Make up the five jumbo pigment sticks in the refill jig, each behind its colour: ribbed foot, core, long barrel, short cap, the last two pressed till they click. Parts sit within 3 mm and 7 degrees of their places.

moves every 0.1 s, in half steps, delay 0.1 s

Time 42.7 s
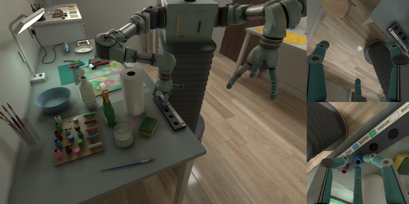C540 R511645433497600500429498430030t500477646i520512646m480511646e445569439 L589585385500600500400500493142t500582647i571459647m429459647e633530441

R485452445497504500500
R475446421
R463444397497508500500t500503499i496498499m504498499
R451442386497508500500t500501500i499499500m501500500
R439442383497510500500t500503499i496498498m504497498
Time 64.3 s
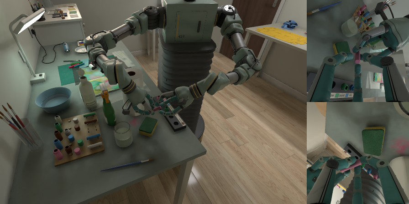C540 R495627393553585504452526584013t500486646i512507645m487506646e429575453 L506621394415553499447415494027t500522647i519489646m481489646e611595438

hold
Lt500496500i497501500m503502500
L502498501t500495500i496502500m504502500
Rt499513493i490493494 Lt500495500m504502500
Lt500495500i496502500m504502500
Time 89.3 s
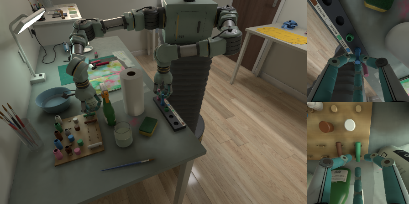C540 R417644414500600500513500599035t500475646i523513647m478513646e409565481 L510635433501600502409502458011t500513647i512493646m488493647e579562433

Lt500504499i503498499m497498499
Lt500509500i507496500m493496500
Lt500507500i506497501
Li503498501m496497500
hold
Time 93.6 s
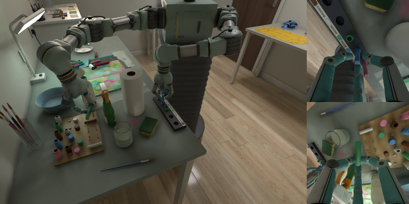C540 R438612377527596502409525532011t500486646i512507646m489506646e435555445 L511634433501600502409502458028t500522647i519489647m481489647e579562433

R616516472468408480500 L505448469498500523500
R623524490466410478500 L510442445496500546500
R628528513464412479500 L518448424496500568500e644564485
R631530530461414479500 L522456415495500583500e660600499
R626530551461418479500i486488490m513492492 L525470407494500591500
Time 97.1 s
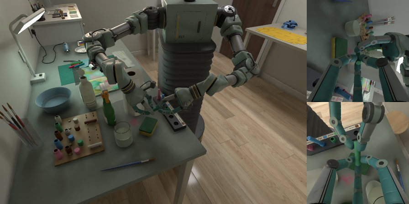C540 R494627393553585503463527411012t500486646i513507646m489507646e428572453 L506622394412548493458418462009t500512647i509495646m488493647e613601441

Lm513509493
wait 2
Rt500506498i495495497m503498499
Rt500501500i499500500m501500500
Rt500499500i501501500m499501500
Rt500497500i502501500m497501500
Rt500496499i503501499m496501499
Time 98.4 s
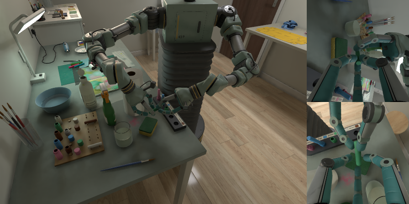C540 R494627393553585503463527411035t500475647i523513647m479512646e428572453 L506622394412548493458418462008t500512647i509495646m488493647e613601441

hold
hold
R487474501 L518490513499500494500i490505494m512510492
R473450500499500504500 L533482526500500483500
R458418500497500532500 L536476546501504454500
R453404501497498562500 L526476563503506424500t500489494i488506493m514511491
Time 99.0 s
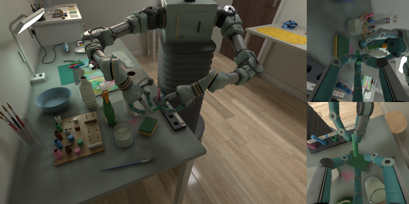C540 R491622393551586503462526411036t500474647i523513646m478513646e427570454 L509621397416554493452421462008t500512647i509495646m488493647e616599441

R450396498496498581500 L515478568502506405500t500487494i487507492m516511490
R450404498496500578500 L508484567502504398500t500486493i485508491m517512489
R458422500498502555500 L504492570505504397500
R470444501499502529500 L504496574505506403500
R482470502 L508506567503504431500
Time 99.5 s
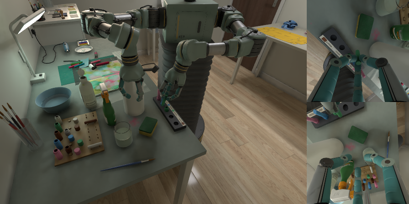C540 R478601392502600500455501411036t500474647i523513646m478513646e434545448 L514620414483599499408484463008t500512647i509495646m488493647e592556431

R493486503 L512514555501502461500
L513514534t499488494i488507493m515511491
L508504516502502497500t499490495i490505494m512510492
Lt499490495
L500498503t499490495
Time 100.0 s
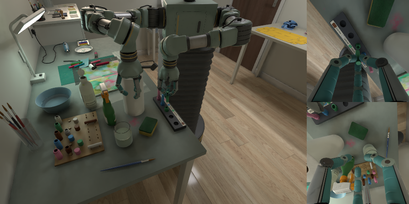C540 R477600392500600500455501411036t500474647i523513646m478513646e434544448 L516622421500600500406500465008t500512647i509495646m488493647e585552432

Lt499490495i491506494m513510492
hold
hold
hold
R505498503
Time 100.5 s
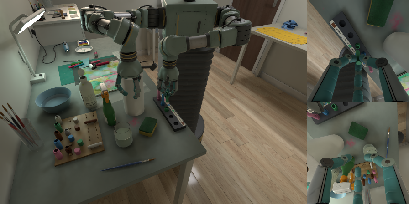C540 R476600392500600500455501411036t500474647i523513646m478513646e434544448 L516622421500600500406500465008t500512647i509494646m487494647e584552432

R502498504
hold
hold
L504500498505498503500t499490495i491506495m514509492
L505504496510498507500
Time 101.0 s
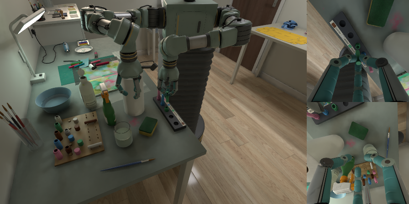C540 R476600392500600501455501411036t500474647i523513646m478513646e434544448 L516622421500600501406500465008t500512647i509494646m487494647e584552432

L507520497506500509500
L504536505495500507500
L502544514480500503500
L503540520469500502500e507522497
L503528520470500503500e507518497
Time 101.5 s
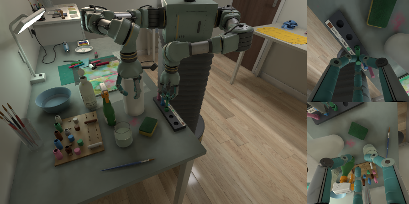C540 R477600392500600501455501411036t500474647i523513646m478513646e434544448 L516629421496600497407495464008t500512647i509494646m488493647e587557432

L502518514480500503500
L502508511
L503502510
L502500501510500500500
L501498491521500498500
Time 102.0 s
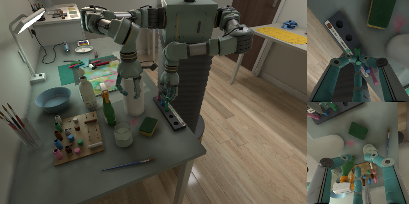C540 R476600392500600500455501411036t500474647i523513646m478513646e434544448 L516633423494599487407490465008t500512647i509494646m488493647e589560432

L500500483530500497500
L500502480531500498500
L499506487521500498500t499490495i492506495m514509492
L501506496
Lt499490495
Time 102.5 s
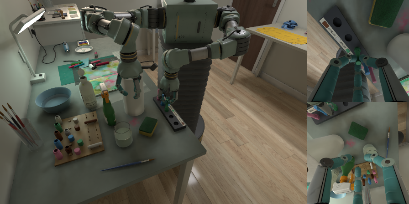C540 R476600392500600501455501411036t500474647i523513646m478513646e434544448 L516634420496600506407498464008t500512647i509495646m488493647e586562432

Lt499490495
L503498502t499490495
Lt499490495
Lt499490495
Lt499492496i494504496m511507494
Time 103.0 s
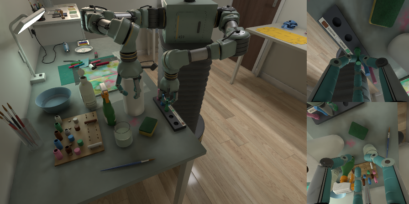C540 R476600392500600500455501411036t500474647i523513646m478513646e434544448 L516635420496600506407499464008t500512647i509495646m488493647e586563432

Lt500497499i498502499m504503498
Lt500501500i501500500m499500500
Lt500502500i502499500m498499500
Lt500503500i503498500m497499500
Lt500504500i504498500m497498500
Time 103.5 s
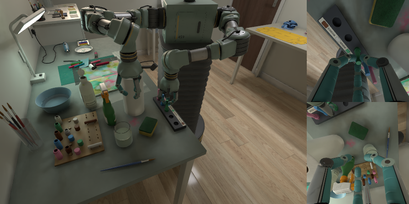C540 R476600392500600500455501411036t500474647i523513646m478513646e434544448 L516635420496600506407499464014t500515647i511493646m486492647e586563432

Lt500508500i507496500m494497500
Li506496500m496498499
Li505497500
hold
hold
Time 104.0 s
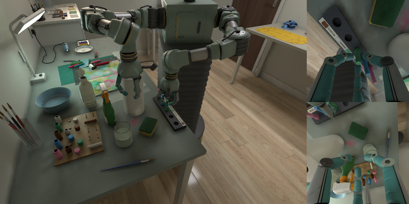C540 R476600392500600501455501411036t500474647i523513646m478513646e434544448 L516635420496600506407499464028t500522647i519489647m481489646e586563432

hold
L500474503t500499500
L500448503
L502422504
L503412502
L503418502
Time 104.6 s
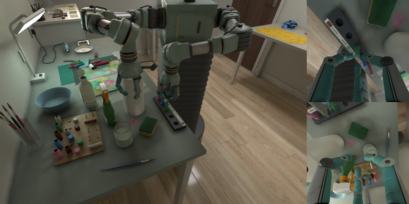C540 R476600392500600501455501411036t500474647i523513646m478513646e434544448 L516625420496600505407498464028t500522647i519489647m481489646e586558432

L502436501
L503462502
hold
hold
hold
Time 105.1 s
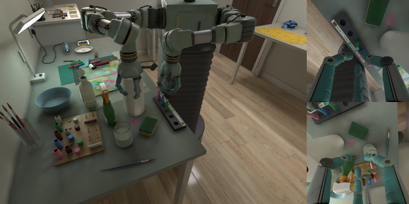C540 R476600392500600501455501411036t500474647i523513646m478513646e434544448 L516615420496600506407498464028t500522647i519489647m481489646e587549432

B501500501
B507501506
B518502515
B530503525
B537504530
B538505531
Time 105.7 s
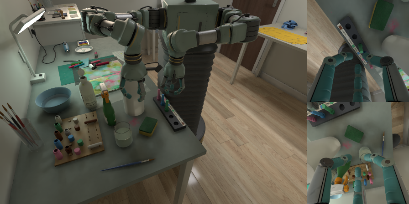C540 R483599384501600500459500409036t500474647i523513646m478513646e439544436 L521614414496600505408498460028t500522647i519489647m481489646e592549427

B533504527
B523502519
hold
hold
L496494512
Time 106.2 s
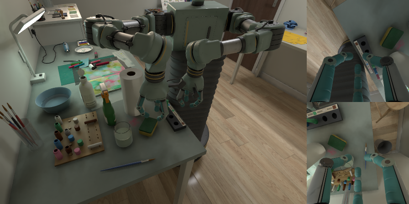C540 R499601362500600501467501406036t500474647i523513646m478513646e448544414 L535615395495600506412498453028t500522647i519489647m481489646e603549417

hold
L506504492502500501500
hold
hold
hold
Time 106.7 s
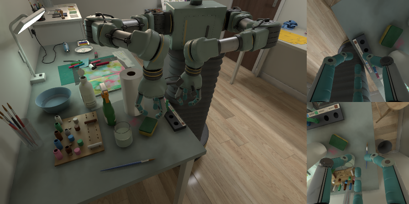C540 R498600364500600501466501406036t500474647i523513646m478513646e449544414 L534615396495600506412498453028t500522647i519489647m481489646e603549417

hold
hold
hold
hold
R482500504500504500500t500501500i499500500m501499500
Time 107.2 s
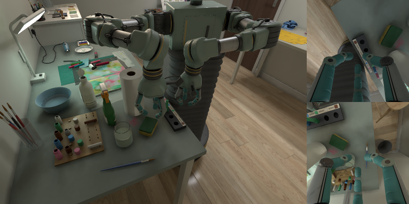C540 R498600364500600500466500406036t500474647i523513646m478513646e449544414 L534615397495600505412498453028t500522647i519489647m481489646e603549417

R459502510500512500500t500505498i494497498m505497498
R430512516500526500500t500503500i497499500m502499500
R411522518500540500500t500503499i497498499m503498499
R392534521500556500500t500506498i492495497m508495497
R379542521499570502500t500501500i499499500m501499500
